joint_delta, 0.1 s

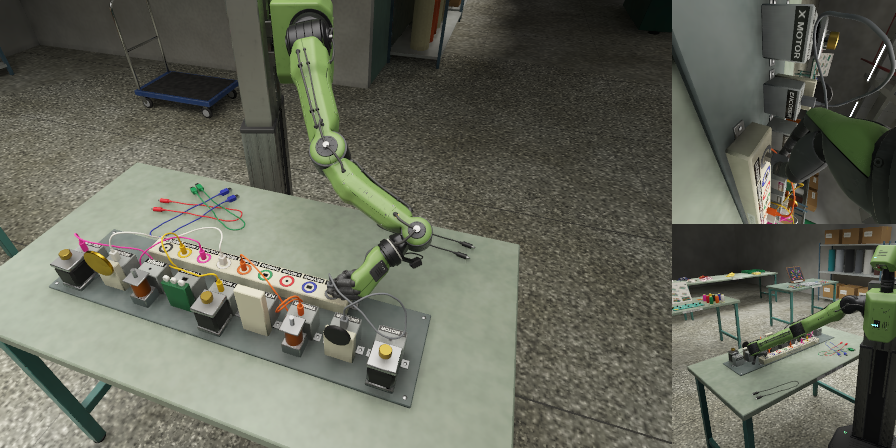R joints 11 58 44 -106 41, 146 -703 72, -84 24 -49, -25 -97 -4, 2, tips 16 34 125, 16 58 126, 7 45 63, -11 43 55. Torso joints 697. Base. Camera 173 -1316 796, -2 75 -66, 100 2 -1

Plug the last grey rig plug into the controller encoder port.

R500497498503502498t503522492i504478491m500500500r500500500 B500500500
